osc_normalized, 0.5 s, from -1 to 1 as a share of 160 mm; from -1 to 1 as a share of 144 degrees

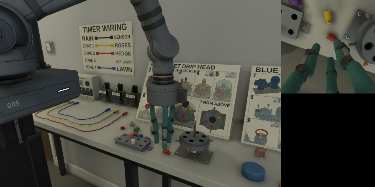R 372 296 57, 0 0 -100, 43 90 0, 32. Base. Camera 614 -211 388, -52 81 -28, 85 53 -4

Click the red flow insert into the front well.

[-0.019, 0.017, -0.001, -0.002, 0.003, 0.400, 0.49, 0.000, 0.000, 0.000]
